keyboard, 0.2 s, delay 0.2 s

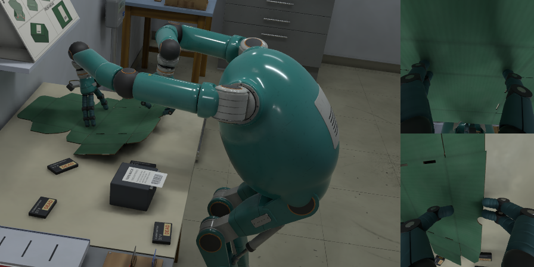R -55 906 1867, -11 99 2, 97 12 -22, 46, tips 0 -31 129, 12 32 131, -12 32 131. L -264 954 1889, 32 94 -9, 22 2 97, 126, tips 0 76 144, 12 -76 146, -12 -74 147. Base. Camera 972, 5 46 88, 99 -11 0

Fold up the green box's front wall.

R> a10 r20 w2 x16 index 0 -1 -1 L> x7 thumb 0 -1 1 index 0 1 0
